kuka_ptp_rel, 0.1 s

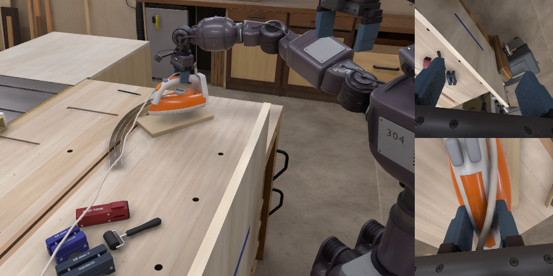R joints 96 105 -101 50 -63 81 -45, 489 -831 193, 4 -2 -100, 13 -99 3, 33. L joints 158 46 -92 77 -39 106 -113, 502 -8 560, 0 0 -100, 0 100 0, 94. Torso joints 186. Camera 1069 523 754, -40 -77 -50, -89 46 1

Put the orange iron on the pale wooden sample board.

R: PTP_REL {A1 -0.51, A2 -0.90, A3 -2.28, A4 -1.02, A5 2.24, A6 -1.50, A7 -1.13}
R: GRIP(23.0)
L: PTP_REL {A1 -0.06, A2 -0.02, A3 -0.01, A4 0.08, A5 0.03, A6 -0.07, A7 0.05}
